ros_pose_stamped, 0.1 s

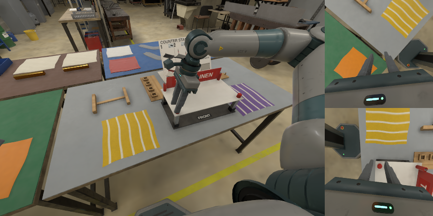R 483 -204 165, 1 19 -98, 99 -10 -1, 42. L 455 381 238, 22 -19 -96, -62 -78 1, 42. Base. Camera 131 -25 555, 66 -22 -72, -31 -95 0
right_pose: {position: {x: 0.4829, y: -0.2043, z: 0.1650}, orientation: {x: -0.739, y: -0.667, z: -0.070, w: 0.067}}
right_gripper: {position: 0.0424}
left_pose: {position: {x: 0.4552, y: 0.3810, z: 0.2380}, orientation: {x: 0.933, y: -0.327, z: 0.138, w: 0.055}}
left_gripper: {position: 0.0417}
base: {forward: 0.0000, left: 0.0000, turn_left: 0.000}

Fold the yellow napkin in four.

right_pose: {position: {x: 0.4706, y: -0.1674, z: 0.1662}, orientation: {x: -0.806, y: -0.586, z: -0.063, w: 0.057}}
left_pose: {position: {x: 0.4910, y: 0.3318, z: 0.2190}, orientation: {x: 0.951, y: -0.282, z: 0.118, w: 0.040}}
